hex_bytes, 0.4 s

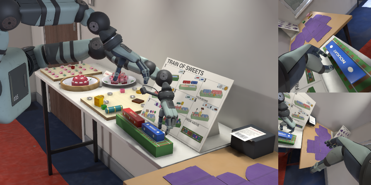R -25 356 1163, 0 100 0, 99 0 -13, 81, tips 13 -10 103, 18 89 104, 3 90 105, -11 90 102. L 98 617 1347, -21 98 -1, -48 -10 87, 21, tips 12 -16 105, 13 -63 105, 6 -37 62, -8 -34 55. Base. Camera 685, 0 33 95, 100 -1 0

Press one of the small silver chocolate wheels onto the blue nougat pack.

80180480280080080000080080080080080080080080080080080080085B8168197F07F97FCBB8800800800800800800800800800800800800800800800
